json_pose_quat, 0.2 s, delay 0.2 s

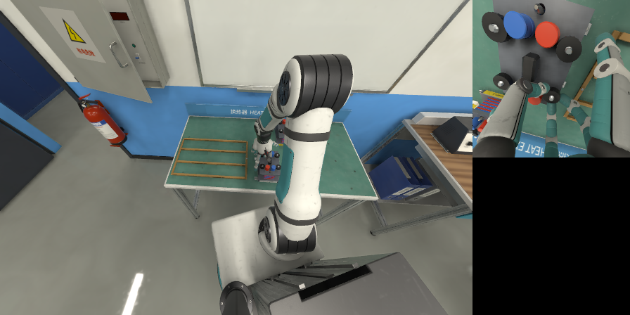R 492 -126 96, 9 -15 -99, 86 52 0, 23, tips 0 -18 146, 100 -32 140, 13 17 146, -11 17 146, -100 -32 140. Base. Camera 12 166 828, 56 -16 -82, -27 -96 0
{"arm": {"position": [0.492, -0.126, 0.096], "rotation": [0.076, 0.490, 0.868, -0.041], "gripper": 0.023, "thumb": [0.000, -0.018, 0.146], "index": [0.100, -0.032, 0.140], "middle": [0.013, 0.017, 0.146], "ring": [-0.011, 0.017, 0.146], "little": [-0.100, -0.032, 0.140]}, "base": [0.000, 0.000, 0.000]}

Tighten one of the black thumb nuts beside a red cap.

{"arm": {"rotation": [0.064, 0.672, 0.736, -0.057], "gripper": 0.008, "thumb": [0.000, 0.007, 0.128], "index": [0.092, -0.030, 0.144], "middle": [-0.004, -0.004, 0.130], "ring": [0.002, -0.004, 0.131], "little": [-0.099, -0.032, 0.140]}}
